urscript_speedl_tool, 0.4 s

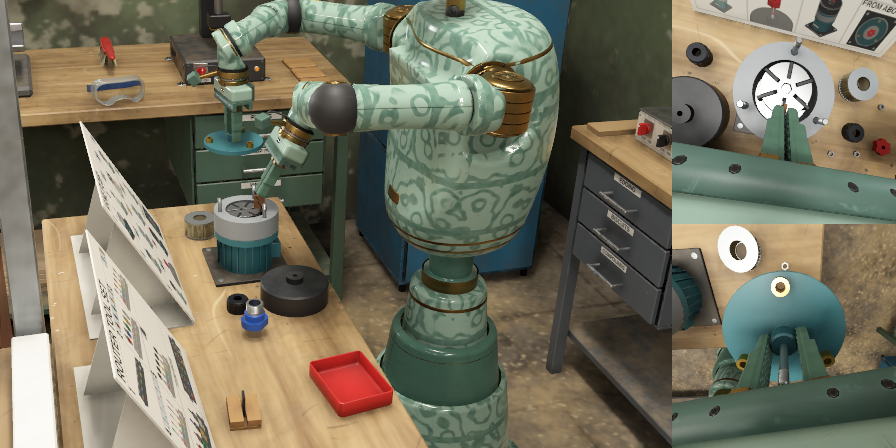R -199 779 1993, 0 100 0, -46 0 89, 27. L -119 810 1772, -47 87 -15, -30 0 95, 3. Base. Camera 979, 2 45 90, 100 -4 0

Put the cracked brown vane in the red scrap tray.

speedl(in_tool([0.000, 0.000, 0.000, 0.00, 0.00, 0.00]), a=5) # right
rq_move(253) # right
speedl(in_tool([0.019, -0.001, -0.035, 0.00, 0.00, 0.00]), a=5) # left
rq_move(255) # left
set_base([0.000, 0.000, 0.000])
